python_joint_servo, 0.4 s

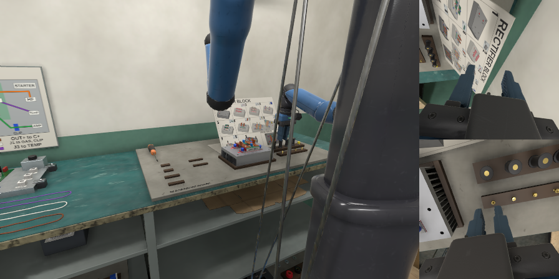R joints -14 16 90 1 -101 -8, 535 -100 107, 9 3 -100, 38 -93 0, 19. L joints 3 32 108 18 -109 120, 643 182 355, 48 -27 -84, 83 44 34, 46. Torso joints 832. Base. Camera -429 287 386, 96 -3 -28, -3 -100 -1
right.servo_j([-0.243, 0.273, 1.577, 0.011, -1.757, -0.140])
right.gripper.move(0.019)
left.servo_j([0.057, 0.551, 1.877, 0.314, -1.907, 2.096])
left.gripper.move(0.046)
torso.move(0.832)
base.move(0.000, 0.000, 0.000)

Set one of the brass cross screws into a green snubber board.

right.servo_j([-0.232, 0.327, 1.361, 0.001, -1.684, -0.171])
left.servo_j([0.001, 0.489, 2.066, 0.007, -1.987, 1.942])
